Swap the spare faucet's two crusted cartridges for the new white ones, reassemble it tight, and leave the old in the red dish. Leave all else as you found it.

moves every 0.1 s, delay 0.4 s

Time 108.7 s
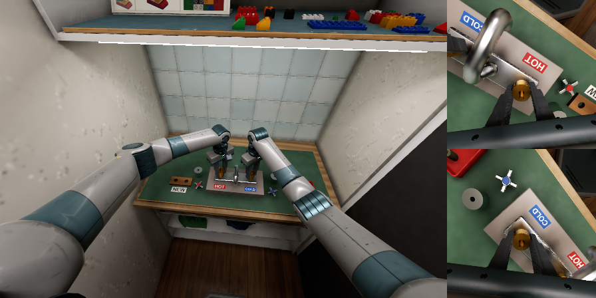C545 R538684387500600500416500445035e570623308 L497684391500600500416500445035e435598336

hold
R501499498500500500500 L499499498
hold
R500499498500486500500 L499499498500486500500
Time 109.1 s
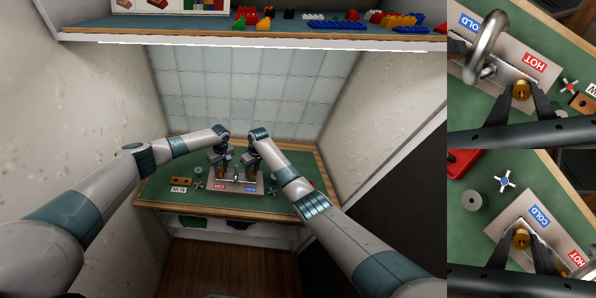C545 R537684387500600500416500446047e570623308 L498684391500600500416500446046e435598336

R500499498500463500500 L500499498500463500500
R500498499500442500500 L500499499500442500500e506506497
R500498499501431500500 L500499499500431500500
R501499499500426500500 L500499499500427500500
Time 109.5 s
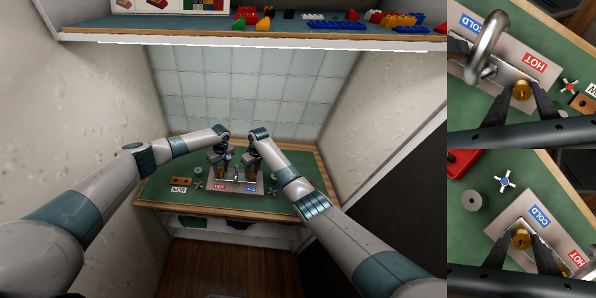C545 R537684387500600500418500443047e570623308 L497684391500600500418500443046e435598336

R500499498500425500500 L500500498500425500500
R500498499500424500500e514483511 L500499499500424500500e507510496
R500499498500425500500 L499499498500424500500
R500499499500424500500 L499499499500424500500
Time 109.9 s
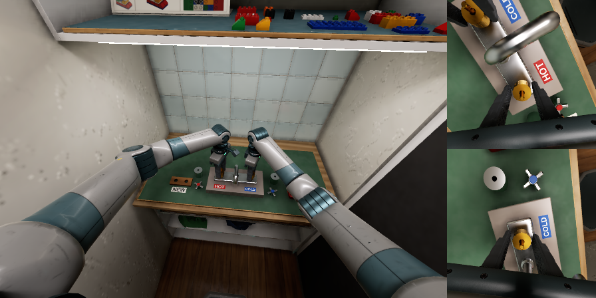C545 R537684387500600500473500404047e575620310 L497684391500600500473500404046e435601334

R501499498500423500500 L499499499500423500500
R500498499500422501500 L500499498500422500500
R500499498499421500500e509481510 L500499498500421500500e510510494
R500499499500421500500 L500499498500420500500
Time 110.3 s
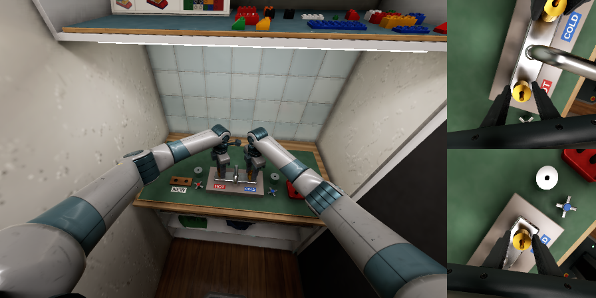C545 R538684387501600500555500417047e580615312 L497684391500600500555500417046e436604333

R500498499500421500500 L500499499500420500500
R501498499500421500500 L500499499500420500500
R500498499500420500500 L500499499500421500500
R500499498500420500500 L499499499500421500500e513511493
